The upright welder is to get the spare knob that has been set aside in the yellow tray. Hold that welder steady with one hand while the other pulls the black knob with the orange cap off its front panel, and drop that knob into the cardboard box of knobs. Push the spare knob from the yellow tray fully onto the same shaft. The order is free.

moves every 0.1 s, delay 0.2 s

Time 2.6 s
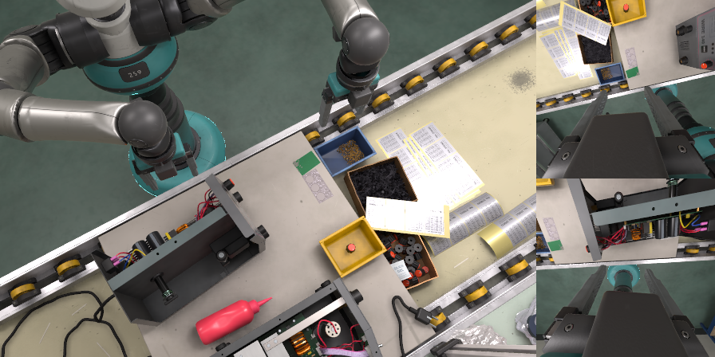C570 R452704325500600500407500462067e386657336 L533697355498600499407498463064e512655416

R508500500497497496500 L479514494491495510500
R509500501497497495500 L476516493490495512500
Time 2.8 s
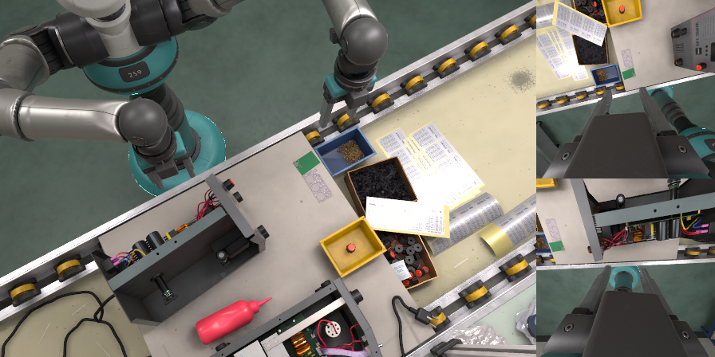C570 R453704325502600498408501461049e386657337 L530699354494600495408493462046e513656418

R509499500496497495500 L474517492489495513500
R509500500496497495500 L474517492489494513500
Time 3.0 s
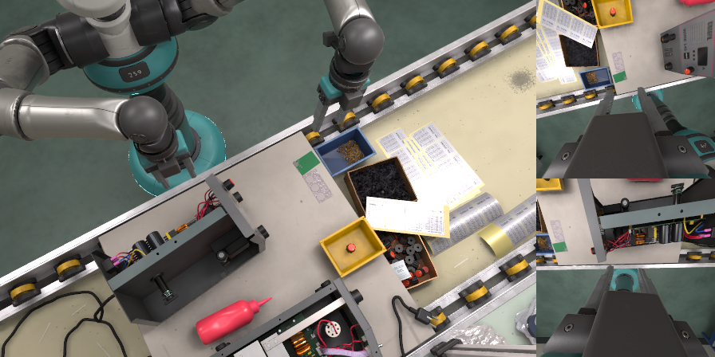C570 R455705325505600496409503459044e386657336 L525702352487598487411483459044e515658422

R510500501496497495500 L474516493489494513500
R509500500496497495500 L474516493489495513500
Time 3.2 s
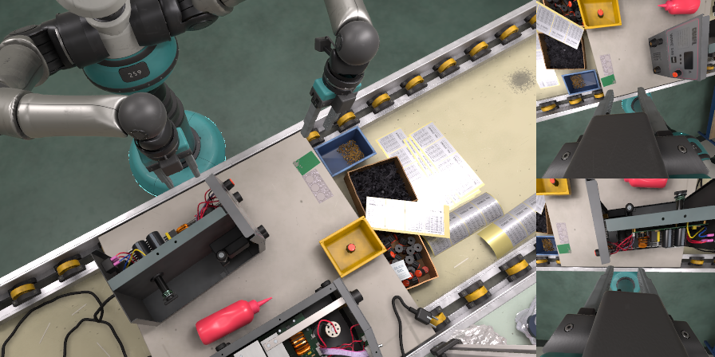C570 R457704325509599494410505457044e385657336 L520705350478595479414471457044e517662427

R509499500496497495500 L475516493489495513500
R509500500497497495500 L475516492489495513500
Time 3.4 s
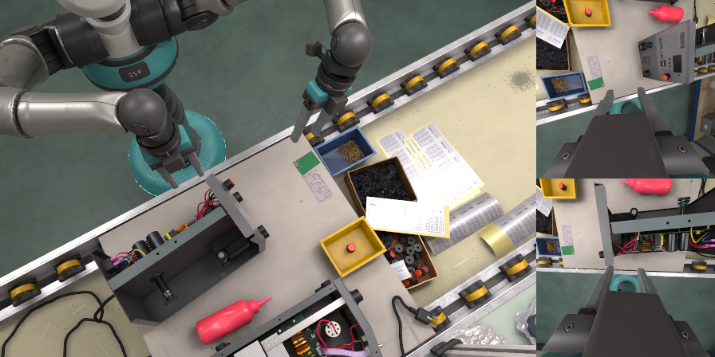C570 R459704325513599491411507455044e385657336 L514709349470591470420459457044e520667431

R509501500497497495500 L475516492489495513500
R508502501496497495500 L475516493489495512500
